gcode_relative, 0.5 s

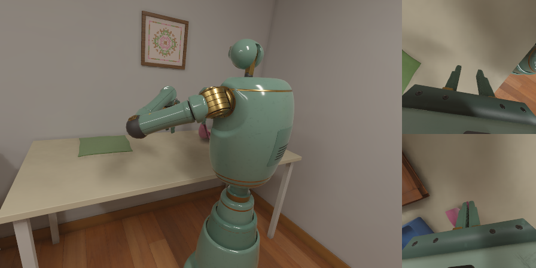R 497 -282 175, -11 4 -99, 60 80 -4, 3. L 423 115 211, 11 -24 -96, -99 -2 -11, 36. Base. Camera -387 863 564, 59 -75 -31, -76 -64 11

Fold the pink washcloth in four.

T1 G91 G1 X-19.1 Y28.9 Z54.3 A3.4 B1.5 C-7.3 S1.2
T2 G91 G1 X3.7 Y13.3 Z4.4 A-6.4 B3.2 C1.9 S47.1
